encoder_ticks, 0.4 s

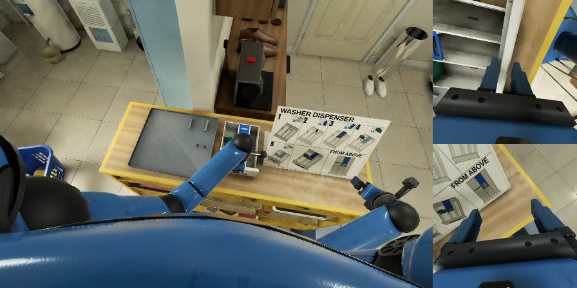R joints 55 -13 121 18 -74 153, 358 -498 191, 56 -28 -78, -46 -89 -2, 94. L joints -37 9 84 0 -94 126, 412 -30 74, 0 0 -100, -100 1 0, 27. Torso joints 845. Base. Head 9 63. Camera 92 10 907, 45 7 -89, 15 -99 0
2677,1901,3421,2257,1210,3787,94,1632,2154,3008,2047,978,3479,27,845,0,0,2048,2148,2765

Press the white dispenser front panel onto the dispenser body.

2678,1900,3422,2258,1211,3786,94,1635,2149,3050,2047,950,3477,67,845,0,0,2048,2147,2765
